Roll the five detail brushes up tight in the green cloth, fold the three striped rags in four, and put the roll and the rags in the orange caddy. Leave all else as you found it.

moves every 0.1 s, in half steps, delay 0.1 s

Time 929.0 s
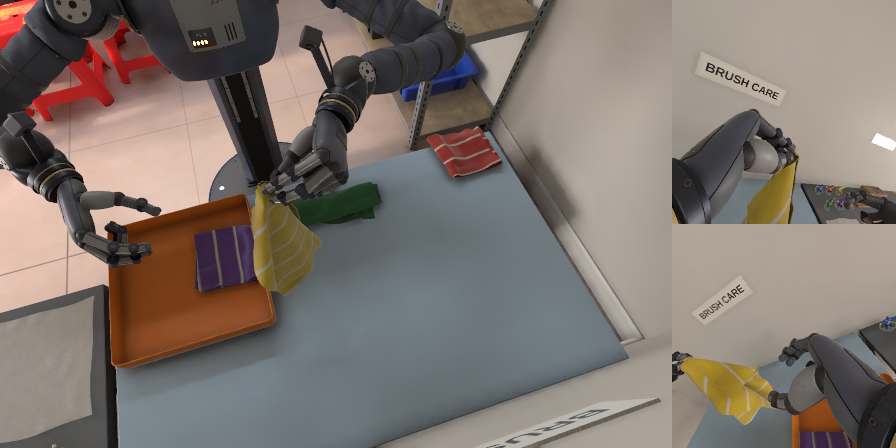C563 R422637315592539500501498400049t515515624i524579625m506580625r490540566l478539560e312648377 L475614319423528442454538580000t514461625i524450626m505450626r490457556l478458551e548642422

R493554513495494532500 L498486501500516500500
R494558515494494534500 L498484500500516500500
R494562515494492536500 L498482500500518500500
R494562515493492537500 L500482500500518500500
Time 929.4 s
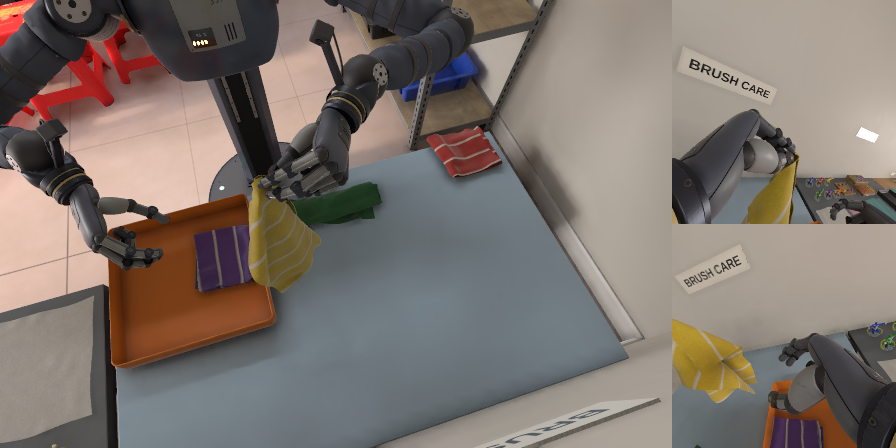C563 R420649318581558502506495400049t515515624i524579625m506579625r490540566l478539560e311647377 L474611319418529451463538585000t514461625i524450626m505450626r490457556l478458551e551635423

R494560515493492537500 L496484501500518498500
R494560515494492536500 L498484500500516500500
R496558516495494532500e506504493 L502484499502512500500e502460500
R498556516495494530500e513506489 L502484499502512500500e497494493
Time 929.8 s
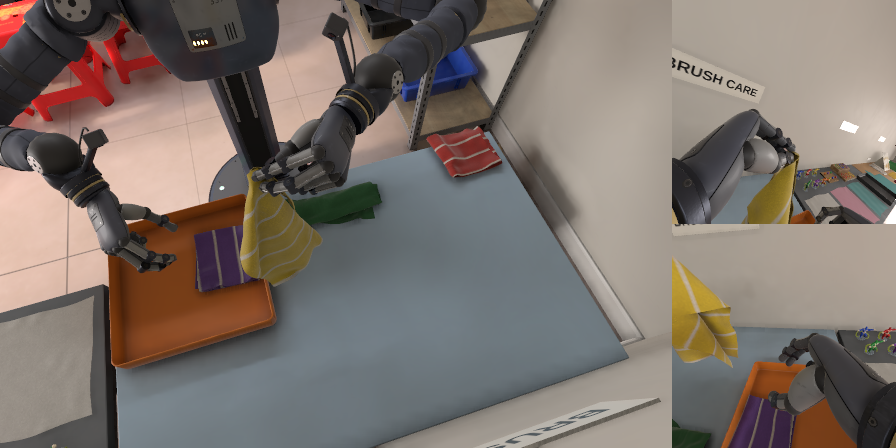C563 R418663321562578503513493401049t515515624i524579625m506579625r490540566l478539560e312648376 L473608320412529463475538589000t514461625i524450626m505450627r490457556l478458551e553621424

R501556515495494532500 L496484499500516500500e491522484
R502560517494494534500 L496482499498518500500e487538476
R504562519495494532500 L498482500500518500500
R505564522495494530500 L498484501500518502500
